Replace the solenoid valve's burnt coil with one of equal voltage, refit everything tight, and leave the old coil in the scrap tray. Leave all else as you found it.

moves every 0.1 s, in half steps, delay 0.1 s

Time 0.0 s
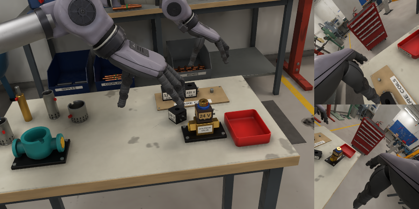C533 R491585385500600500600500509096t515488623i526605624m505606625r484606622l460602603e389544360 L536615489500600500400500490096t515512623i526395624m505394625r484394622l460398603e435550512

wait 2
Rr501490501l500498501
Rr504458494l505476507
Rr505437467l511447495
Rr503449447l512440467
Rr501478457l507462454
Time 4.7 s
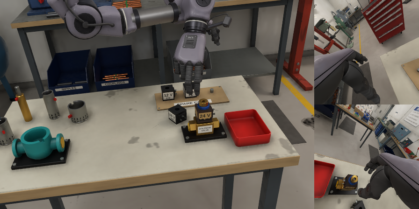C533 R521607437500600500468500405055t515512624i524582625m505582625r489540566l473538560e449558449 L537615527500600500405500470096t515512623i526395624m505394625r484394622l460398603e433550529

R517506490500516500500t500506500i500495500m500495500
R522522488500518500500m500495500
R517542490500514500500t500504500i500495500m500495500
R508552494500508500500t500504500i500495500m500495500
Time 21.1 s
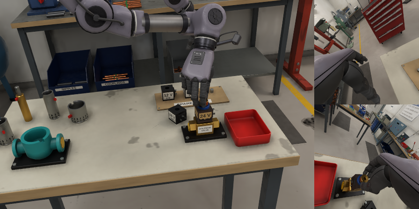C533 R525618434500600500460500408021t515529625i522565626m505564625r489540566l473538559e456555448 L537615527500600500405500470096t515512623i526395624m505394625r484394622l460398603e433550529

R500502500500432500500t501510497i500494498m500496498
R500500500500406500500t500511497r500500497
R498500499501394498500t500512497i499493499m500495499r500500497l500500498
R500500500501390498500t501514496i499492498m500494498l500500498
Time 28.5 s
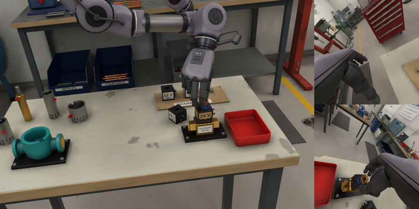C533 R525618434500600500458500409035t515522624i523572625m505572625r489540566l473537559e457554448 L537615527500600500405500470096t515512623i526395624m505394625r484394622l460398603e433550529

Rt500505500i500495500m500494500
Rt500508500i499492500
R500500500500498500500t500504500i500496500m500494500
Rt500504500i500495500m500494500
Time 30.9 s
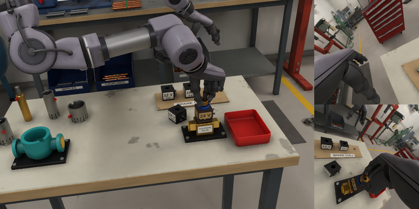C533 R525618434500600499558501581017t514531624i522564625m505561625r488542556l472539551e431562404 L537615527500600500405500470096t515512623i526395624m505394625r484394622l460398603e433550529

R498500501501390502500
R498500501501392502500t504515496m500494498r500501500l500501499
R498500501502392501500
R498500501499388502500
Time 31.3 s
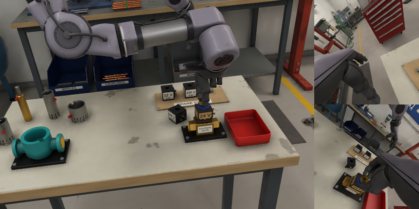C533 R525618434501600500483500599017t515530624i522564625m505561625r488543556l472540551e451556407 L537615527500600500405500470096t515512623i526395624m505394625r484394622l460398603e433550529

R496500501499390502500
R496498501499396502500
R496498501498434501500
R496500499498474501500
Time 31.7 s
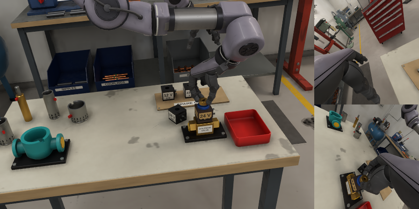C533 R525617434500600501421499561017t516529624i522563625m505560625r488543556l472540550e470547424 L537615527500600500405500470096t515512623i526395624m505394625r484394622l460398603e433550529

Rt501517495i499493498m500497499
R499500498498500499500
hold
hold
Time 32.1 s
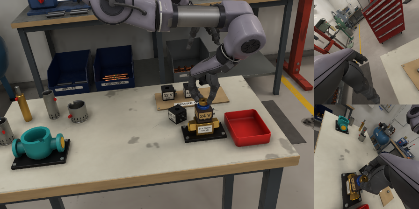C533 R525617434500600501418499557017t515529624i522563625m505560625r488543556l472540550e473545427 L537615527500600500405500470096t515512623i526395624m505394625r484394622l460398603e433550529

R500500500500500500500
hold
hold
hold
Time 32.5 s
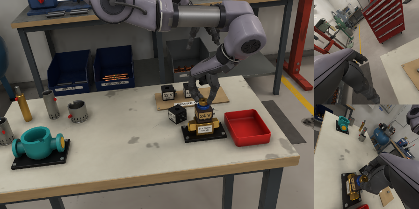C533 R525617434500600501418499557017t515529624i522563625m505560625r488543556l472540550e473544427 L537615527500600500405500470096t515512623i526395624m505394625r484394622l460398603e433550529

R498500499498502499500t501514496i500494498
R498502499498504499500t501506498i500497499m500499499
R498502499498504499500t500499500i500501500m500501500
hold
R499500498498504499500i500501500m500501500
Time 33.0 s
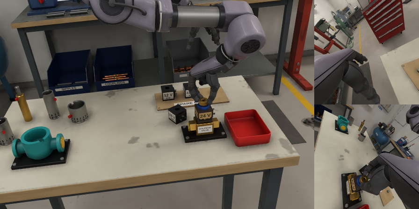C533 R525617434500600501418499558020t515527624i522564625m505560625r488543556l472540550e473544427 L537615527500600500405500470096t515512623i526395624m505394625r484394622l460398603e433550529

R499500498498510499500t501500500i500501500m500501500
R499502498500548500500t500499500i500503500m500503500
R501502498500588500500t500495500i501506500m500508500r500499502l500499502
R497502497500608500500t500492499i501507500m500510500r500499505l500499504
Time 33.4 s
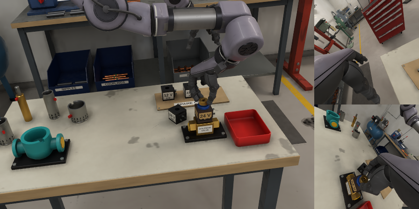C533 R525617434500600500434500575024t515526625i522566625m505563625r488543556l472540550e470547424 L537615527500600500405500470096t515512623i526395624m505394625r484394622l460398603e433550529

R498500501501614498500t500495499r500499505l500499505
R499500502502616499500t500499500r500499506l500499505
R500500500502614499500r500499505l500499504
R499500502502614499500r500499504l500499504
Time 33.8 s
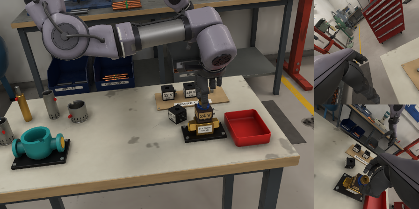C533 R525618434499600499509501600037t515521624i523572625m505572625r489541563l473539556e450556407 L536615527500600500405500470096t515512623i526395624m505394625r484394622l460398603e433550529

R499498502501614498500r500499502
R499498504501618498500
R501498502501616496500
R501500502499616496500
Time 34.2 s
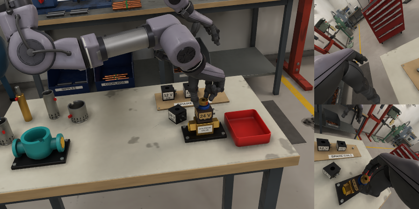C533 R525617434498600500579502561036t515521624i523572625m505572625r489540566l473538559e430562405 L537615527500600500405500470096t515512623i526395624m505394625r484394622l460398603e433550529

R501500502499612498500
R501498502499616498500
R501498502499616498500
R502498501496614499500
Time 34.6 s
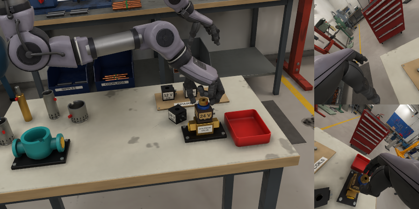C533 R525618434499600501599501484036t515521624i523572625m505572625r489540566l473538559e421567423 L537615527500600500405500470096t515512623i526395624m505394625r484394622l460398603e433550529

R502498501496614499500
R504498501496616499500
R501498502498616499500
R504496501498614499500
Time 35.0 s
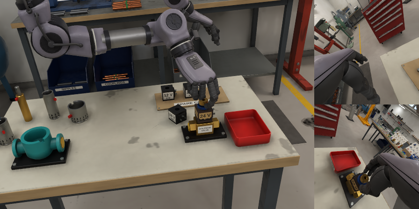C533 R525618434500600501555501416036t515521624i523572625m505572625r489540566l473538559e428566440 L536615527500600500405500470096t515512623i526395624m505394625r484394622l460398603e433550529

R502498501498612501500
R502498501498612501500
R502496499498608501500
R502496499498572501500
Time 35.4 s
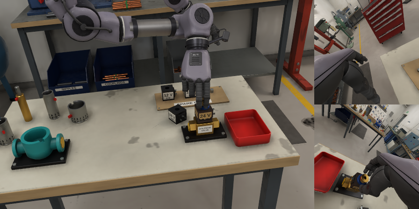C533 R525618434500600501478501403036t515521624i523572625m505572625r489540566l473538559e448559447 L536615527500600500405500470096t515512623i526395624m505394625r484394622l460398603e433550529

hold
hold
R498498499500500500500
hold
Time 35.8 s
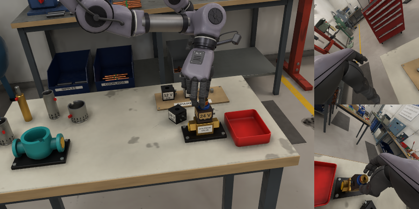C533 R525617434500600500458500409036t515521624i523572625m505572625r489540566l473538559e457554448 L536615527500600500405500470096t515512623i526395624m505394625r484394622l460398603e433550529

R500500500
Rt500502500i500499500m500499500
R502502501t500506500i500495500m500496500
R500502500t500509500i499492500m500492500
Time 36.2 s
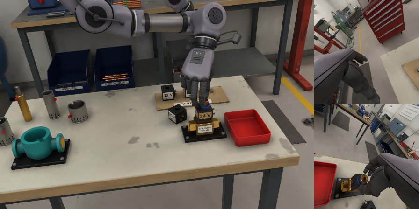C533 R525617434500600500458500409034t515522624i523572625m505571625r489540566l473538559e456554448 L537615527500600500405500470096t515512623i526395624m505394625r484394622l460398603e433550529

R500502500500498500500t500505500i499490500m500490500
Rt500504500i500495500m500496500
R500500500500498500500t500500499i500499500m500501500
R500500500500496500500t501507498i500497499m500500499r500500499l500500499
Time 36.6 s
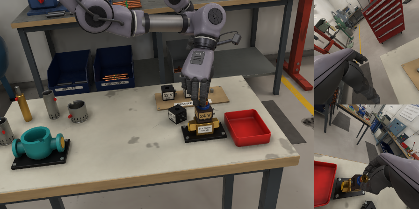C533 R525618434500600500459500409021t515528625i522565626m505563625r489540566l473538559e456554448 L537615527500600500405500470096t515512623i526395624m505394625r484394622l460398603e433550529

R500500500500482500500t501513496i500494498m500495498r500500497l500500497
R500500500500462500500t501517495i499491497m500493497
R499502502500432500500m500494498r500500497
R499500502500404500500t501513497i499493498m500495499r500500497l500500498
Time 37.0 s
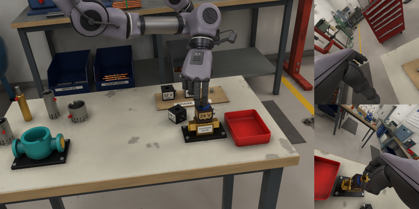C533 R525618434500600500477500403018t515531624i522564625m505563624r489540563l473538557e453556448 L537615527500600500405500470096t515512623i526395624m505394625r484394622l460398603e433550529

R498500501500392500500t502514496i499492498m500495498l500500498
R498500499501388498500t502515496m500494498r500500497l500500498
R500500500502390499500i499491497l500501498
R500500500502392499500r500501497l500501498
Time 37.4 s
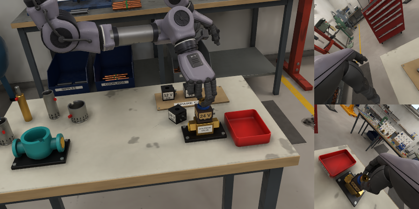C533 R525618434499600500551500414018t515531624i522565625m505563624r489540560l473538555e434564443 L536615527500600500405500470096t515512623i526395624m505394625r484394622l460398603e433550529

R500500500501390498500
R499500502501388498500r500501498l500501498
R499500502500390500500
R499500502502390501500
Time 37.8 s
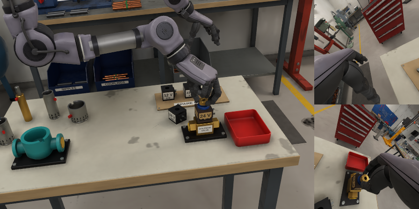C533 R525618434500600500597500476018t515531624i522565625m505563625r488541557l472539552e421567430 L536615527500600500405500470096t515512623i526395624m505394625r484394622l460398603e433550529

R499500502502390501500m500493497r500502499l500501499
R499500502502390501500
R499500502502388501500
R499500502502390501500
